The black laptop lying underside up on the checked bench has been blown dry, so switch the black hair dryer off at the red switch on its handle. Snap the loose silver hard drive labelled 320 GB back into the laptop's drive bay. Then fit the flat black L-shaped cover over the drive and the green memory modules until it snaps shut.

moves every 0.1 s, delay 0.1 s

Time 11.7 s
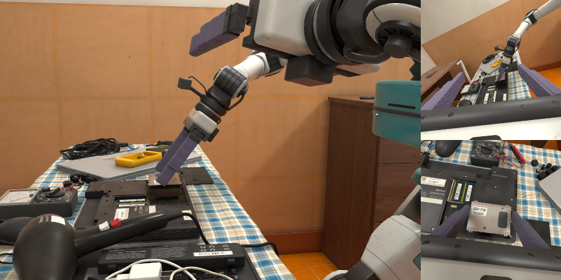C509 R472553472440580491485500599100e543485545 L512490383463512592591523534128e602518326

hold
hold
R501500500
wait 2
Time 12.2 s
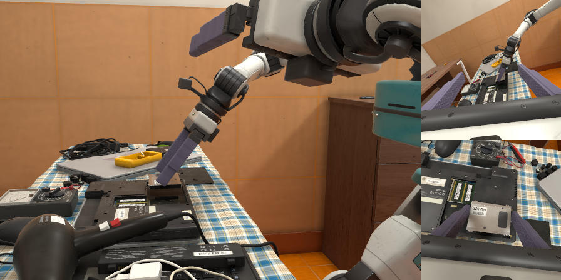C509 R472554472440580491485500599100e544485545 L512490383463512592591523534128e602518326

hold
R500505500
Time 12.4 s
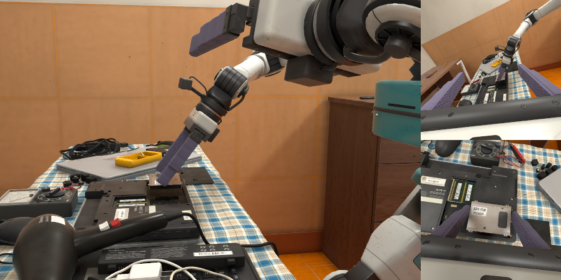C509 R472554472440580491485500599100e544485545 L512490383463512592591523534128e602518326

R500509499
R500509499
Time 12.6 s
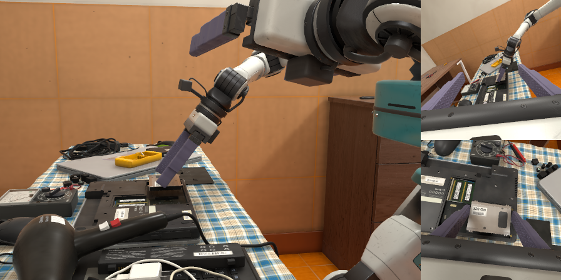C509 R472555472440580491485500599100e544485545 L512490383463512592591523534128e602518326

R500507500
R500504501
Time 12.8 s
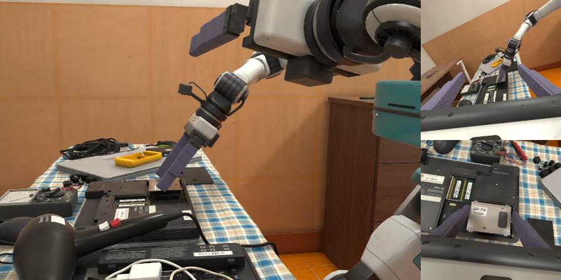C509 R472557472440580491485500599100e544486544 L512490383463512592591523534128e602518326

R500503500500501500510
R500502500500501500505
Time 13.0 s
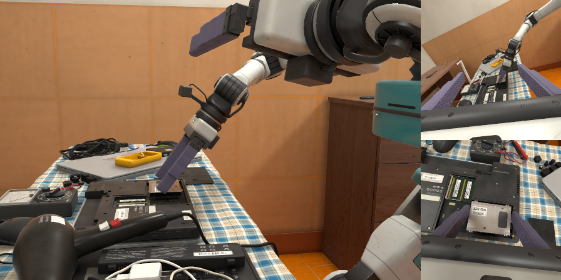C509 R472558472440580491485500599100e544487544 L512490383463512592591523534128e602518326

hold
hold
